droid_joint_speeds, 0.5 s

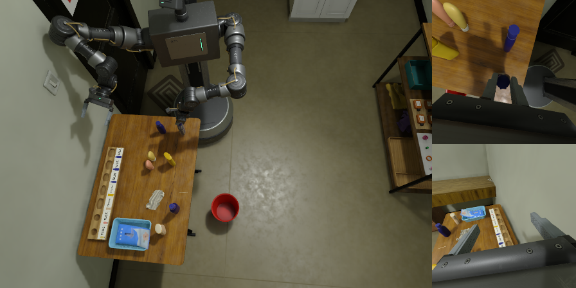R joints -19 133 14 142 -68 -50 3, 491 -510 1132, 80 -47 -38, -42 -88 21, 110. L joints 88 -2 -95 93 -61 0 -96, 436 -132 875, -7 -41 -91, -98 19 -1, 27. Torso joints 686. Base. Camera 1214 61 2344, -37 1 -93, 15 99 -5

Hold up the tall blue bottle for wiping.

[0.00, 0.00, 0.00, 0.00, 0.00, 0.00, 0.00, 0.00, -0.04, 0.00, -0.03, -0.02, 0.03, -0.03, -0.04, 0.85, 0.000, 0.000, 0.000, 0.000]
